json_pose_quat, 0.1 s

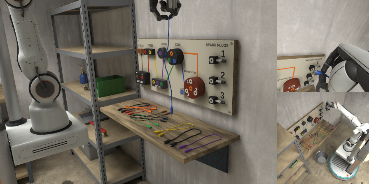R 632 -110 1329, 37 8 -92, 72 -65 24, 0, tips 25 53 155, 26 78 157, 9 64 89, -15 61 79, -31 59 72. Base. Camera -118 -1049 1315, 49 83 -26, 85 -52 -7
{"arm": {"position": [0.632, -0.110, 1.329], "rotation": [0.045, 0.889, 0.415, 0.189], "gripper": 0.000, "thumb": [0.025, 0.053, 0.155], "index": [0.026, 0.078, 0.157], "middle": [0.009, 0.064, 0.089], "ring": [-0.015, 0.061, 0.079], "little": [-0.031, 0.059, 0.072]}, "base": [0.000, 0.000, 0.000]}

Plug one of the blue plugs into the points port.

{"arm": {"position": [0.631, -0.111, 1.328], "thumb": [0.028, 0.077, 0.140], "index": [0.031, 0.055, 0.142], "ring": [-0.015, 0.062, 0.079], "little": [-0.030, 0.059, 0.072]}}
